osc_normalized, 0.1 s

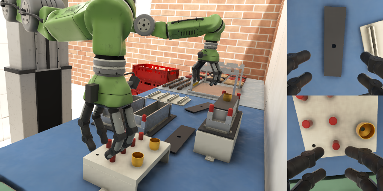R 544 -329 102, 0 0 -100, 100 -7 0, 29, tips 18 -23 147, 18 22 147, -18 22 147, -18 -22 147. L 562 376 141, 0 0 -100, -96 28 0, 71, tips 19 44 146, 18 -44 147, -18 -43 147, -18 44 146. Base. Camera 792 -649 325, -46 85 -27, 87 49 8

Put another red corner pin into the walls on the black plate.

[0.004, 0.001, -0.049, 0.013, 0.002, -0.014, 0.83, 0.000, 0.031, 0.000, 0.000, -0.031, 0.000, 0.000, -0.031, 0.000, 0.000, 0.031, 0.000, 0.000, 0.000, 0.000, 0.000, 0.000, 0.000, -0.14, 0.000, 0.000, 0.000, 0.000, 0.000, 0.000, 0.000, 0.000, 0.000, 0.000, 0.000, 0.000, 0.000, 0.000, 0.000]
